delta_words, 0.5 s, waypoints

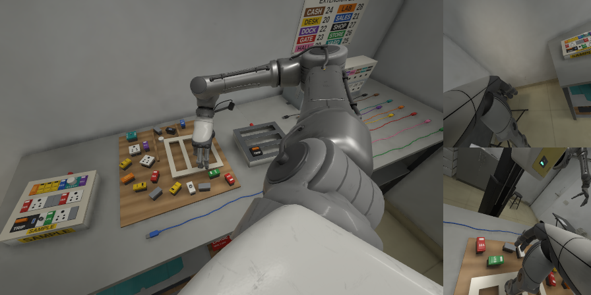R -53 532 470, 0 100 -2, -19 -2 -98, 75, tips 11 6 134, 26 96 136, 7 97 135, -11 43 71. L -622 333 -311, 0 100 0, 79 0 -61, 104, tips 9 10 133, 25 -112 135, 6 -113 135, -11 -113 131. Base. Head -52 46. Camera 642, 0 72 70, 100 0 0

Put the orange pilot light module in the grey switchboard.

R left 192 down 5 near 26 tipaway 1 cw 16 open 1t500501501i500500500m500500500r500500500 L right 0 tipaway 0 B500500500 E501500
